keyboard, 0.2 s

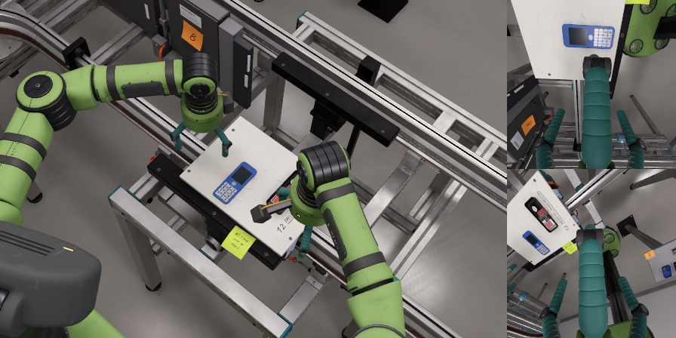R 129 1009 434, 0 100 1, 76 1 -65, 102. L -69 1120 678, 0 100 0, -16 0 -99, 102. Camera 1248, 3 88 48, 100 -3 0

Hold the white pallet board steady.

R> a2 f9 w8 i4 e5 j1 x3 L> d1 f2
